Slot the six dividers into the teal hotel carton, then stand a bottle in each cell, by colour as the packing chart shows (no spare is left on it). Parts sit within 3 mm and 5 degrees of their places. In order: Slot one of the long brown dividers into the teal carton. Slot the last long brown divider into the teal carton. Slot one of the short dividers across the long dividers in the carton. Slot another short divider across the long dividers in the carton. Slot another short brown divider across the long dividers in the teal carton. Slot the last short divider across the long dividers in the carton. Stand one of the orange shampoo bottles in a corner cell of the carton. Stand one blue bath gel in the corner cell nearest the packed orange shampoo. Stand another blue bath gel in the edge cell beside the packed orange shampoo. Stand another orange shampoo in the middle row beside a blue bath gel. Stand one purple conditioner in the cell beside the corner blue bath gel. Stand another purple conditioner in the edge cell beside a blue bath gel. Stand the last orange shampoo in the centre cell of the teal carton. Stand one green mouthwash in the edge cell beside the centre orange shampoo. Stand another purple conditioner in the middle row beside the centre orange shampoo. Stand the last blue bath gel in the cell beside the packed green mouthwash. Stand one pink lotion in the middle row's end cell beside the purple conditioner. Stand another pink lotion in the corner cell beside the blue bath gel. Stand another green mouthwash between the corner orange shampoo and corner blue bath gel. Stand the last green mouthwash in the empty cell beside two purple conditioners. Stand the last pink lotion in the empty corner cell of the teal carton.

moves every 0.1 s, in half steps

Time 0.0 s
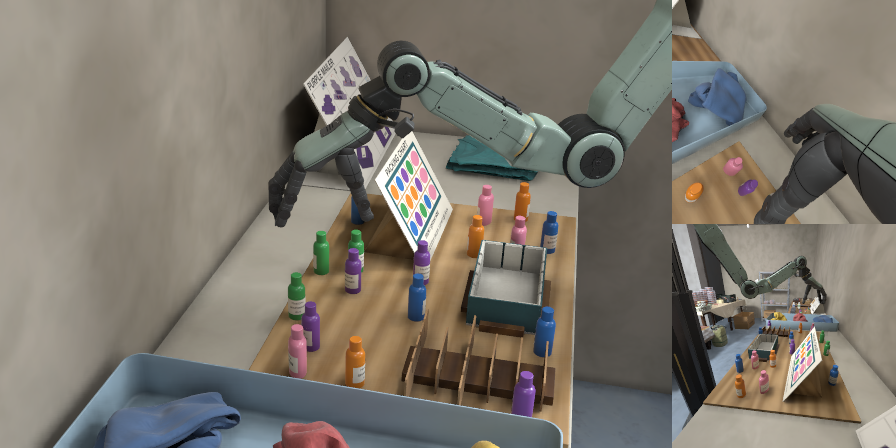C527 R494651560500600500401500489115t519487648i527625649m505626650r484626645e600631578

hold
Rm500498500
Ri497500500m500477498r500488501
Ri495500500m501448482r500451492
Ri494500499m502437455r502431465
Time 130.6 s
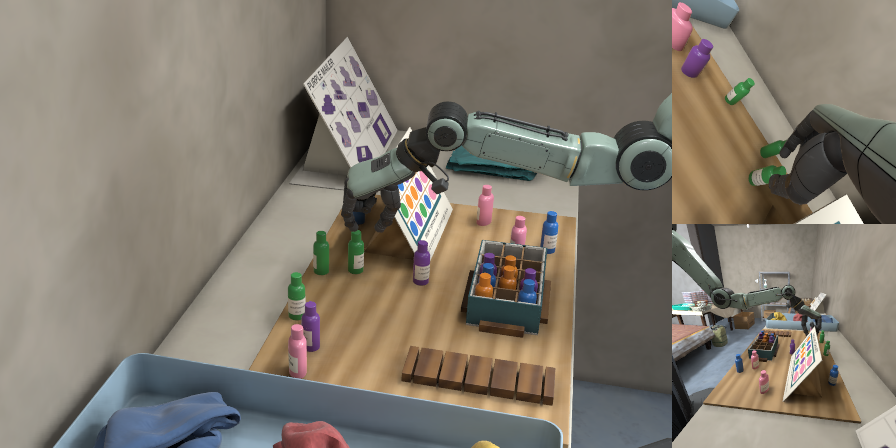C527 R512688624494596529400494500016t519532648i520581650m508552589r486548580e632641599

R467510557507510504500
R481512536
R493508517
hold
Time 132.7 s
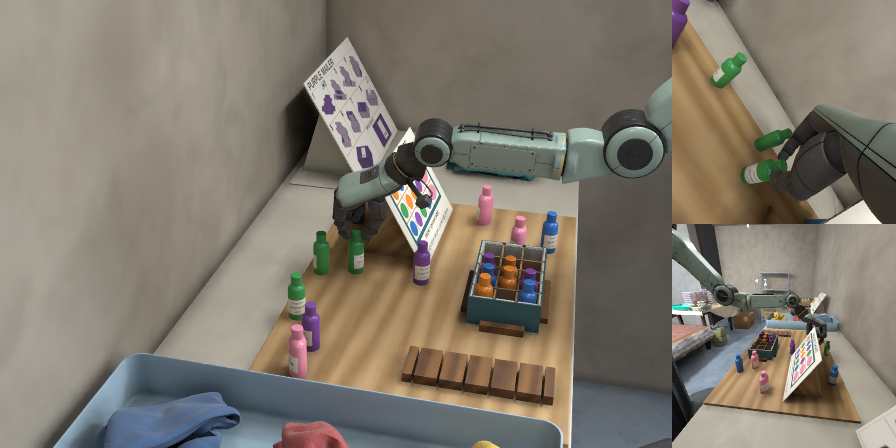C527 R508697630494595531400493503007t519536649i521573651m508552589r486548580e627637601

Rt500501500i500496499
Rt501506498i501492497m500500498r500500498
Rt501511497i502488496m500500496r500500496
Rt501513496i502488496
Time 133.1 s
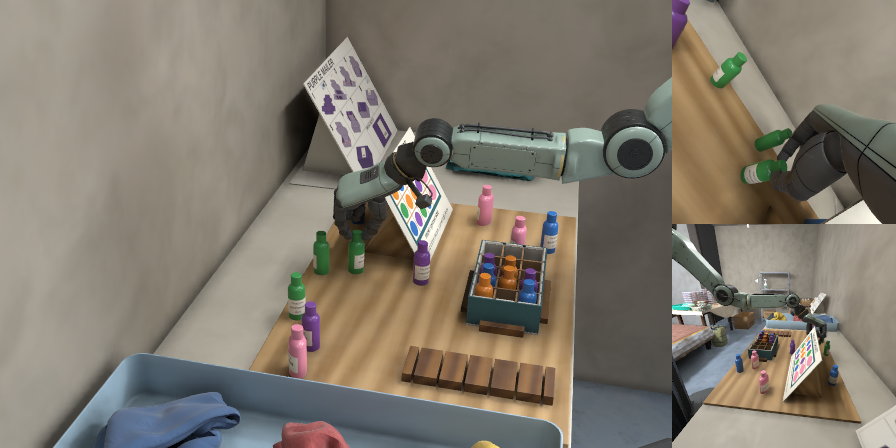C527 R508697630494595531400493503006t519536648i521570650m508553586r486549577e627637601

R500498500t501514496i502488496m500500496r500500496
R500484500m500500496r500500497
R502464501t502513497m500500496r500500497
R506440500500498500500m500500496r500501497
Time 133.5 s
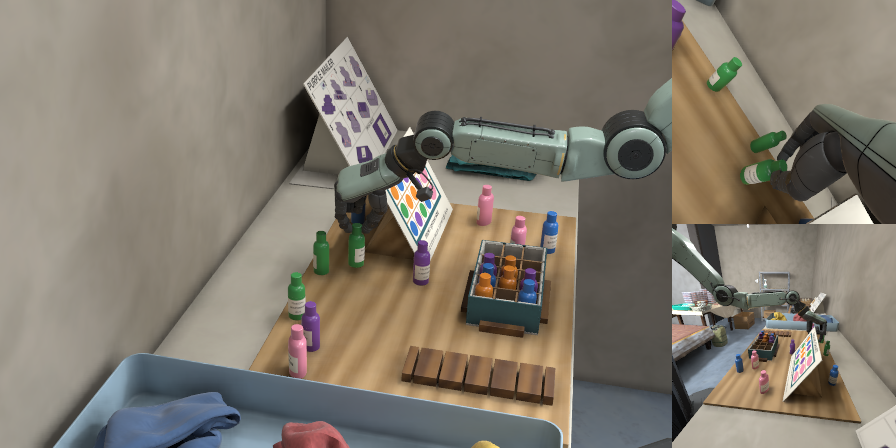C527 R508693630494595531400493503005t519537648i521570650m508553582r487549573e627637601

R514422496500496500500
R530420488500492500500m500500496r500501497
R549428483501488498500
R567444477499484498500m500501497r500501497
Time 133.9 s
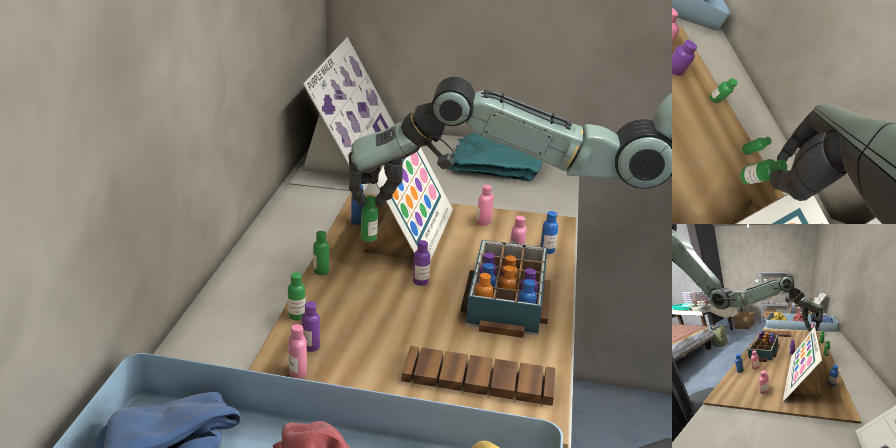C527 R516675627491595531400492495006t519537649i521570650m508553577r486550569e632641601

R580458473499484498500
R592476470501484498500
R597490467501482498500
R597498465499482498500
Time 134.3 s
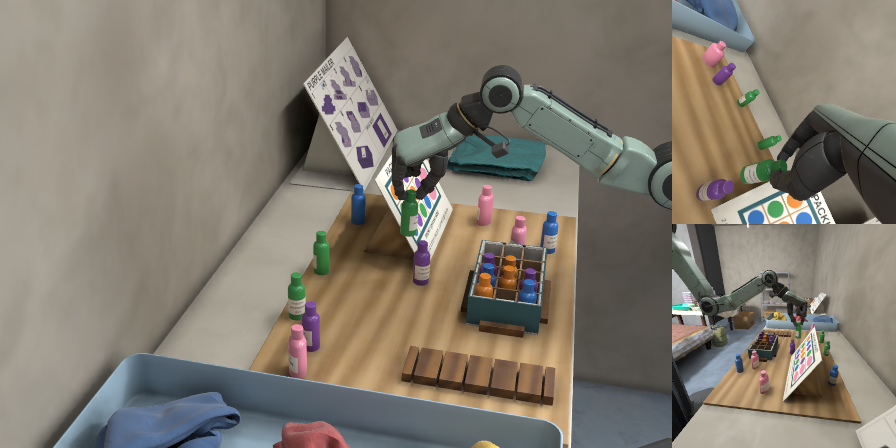C527 R536670621487595529402492482006t519537649i521570650m508554576r486551568e648650599

R597500465499482498500
R597500465499482498500
R599500466499482498500
R599500466501482498500
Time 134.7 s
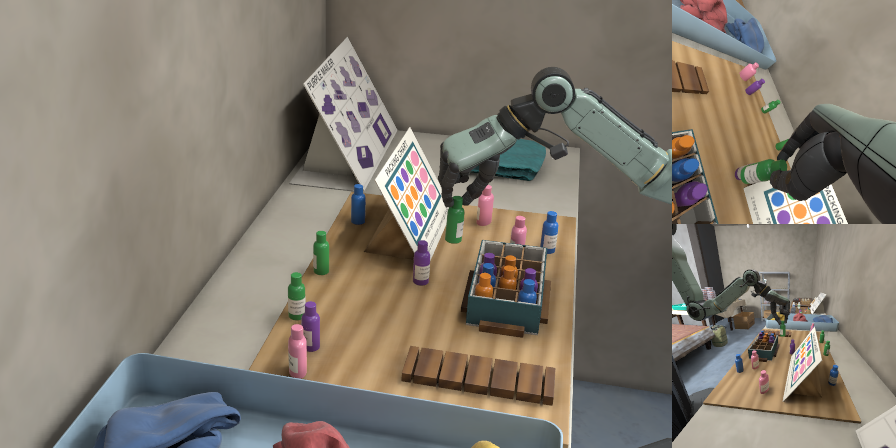C527 R557670613483595527405492469006t519537649i521570650m508554576r486551568e666657596

R599502466501482498500
R599504466499482498500
R599506466499482498500
R592510468499484498500
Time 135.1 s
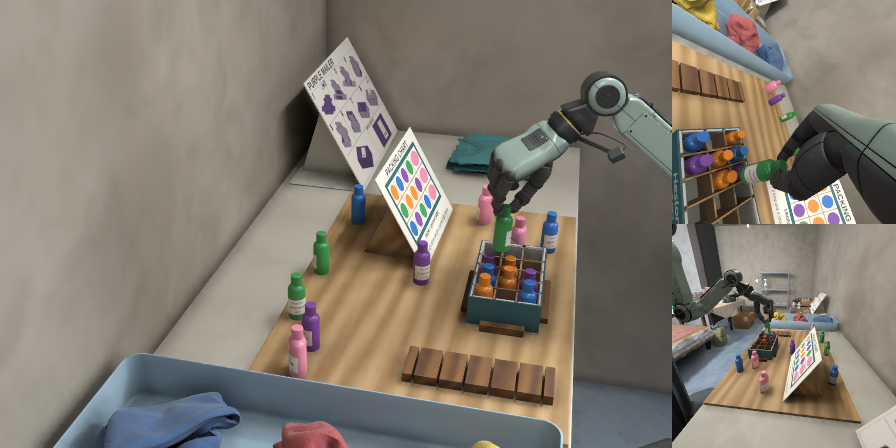C527 R579670605479595525411492456006t519537649i521570650m508554576r486551568e685661592

R584516470499488498500
R562522478
R535526487501498498500
R514518496
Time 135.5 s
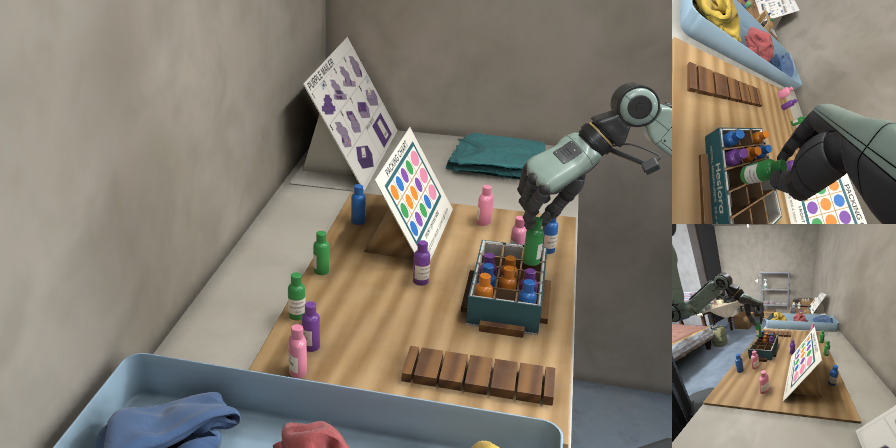C527 R590675601479595524412492452006t519537649i521570650m508554576r486551568e700660588

R504508499
R500502500
hold
R500500500
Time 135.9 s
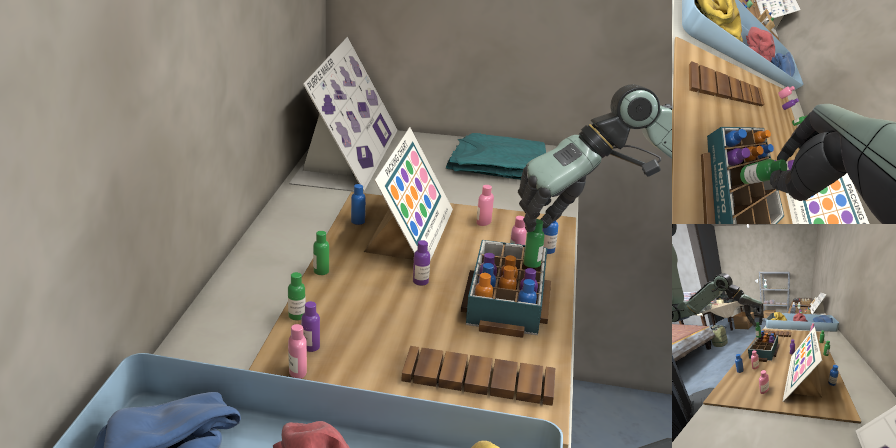C527 R590675601479595524412493452006t519537649i521570650m508554576r486551568e701660588

R498512499501500498500
R496530499501500496500
R496548499
R501562498
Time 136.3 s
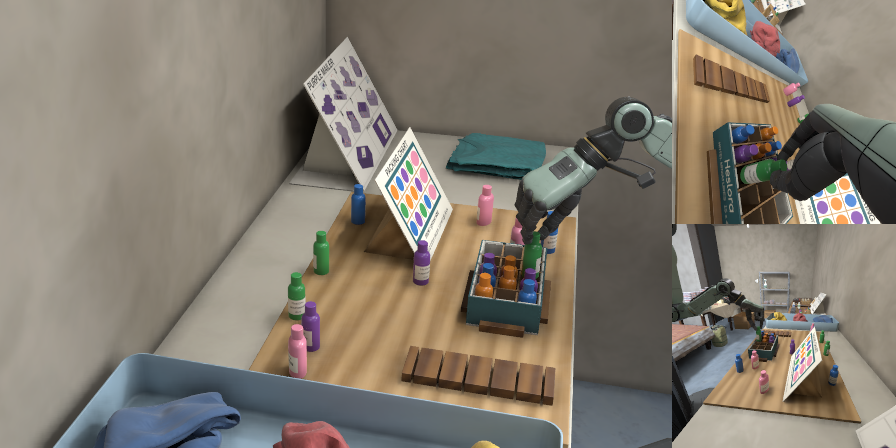C527 R590683601481595524412495452006t519537649i521570650m508554576r486551568e702660588

R502564499
R502556501
R500542500502500501500
R500528500t502512497i501489497r500501500
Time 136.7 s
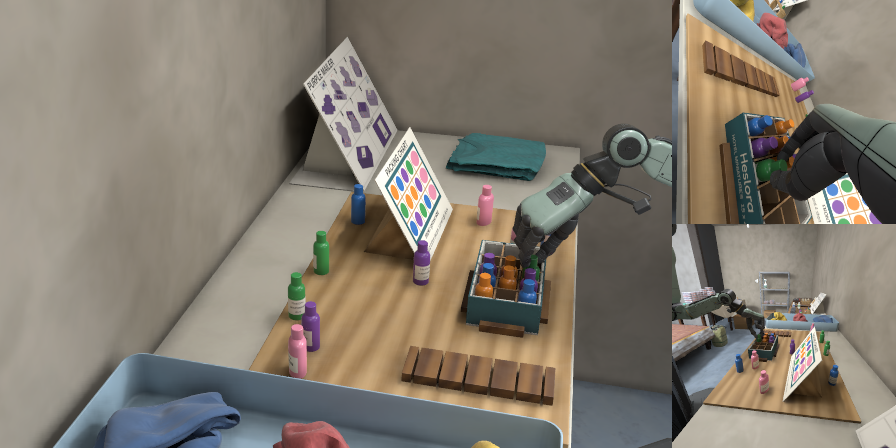C527 R590694601481595525412495452006t519537649i521571650m508554576r486551568e706660587

R500516500t501506499i501495499
R500508500t500499500i501500500r500499500
R501504498i500500499r500499500
Rt500499500i500501500
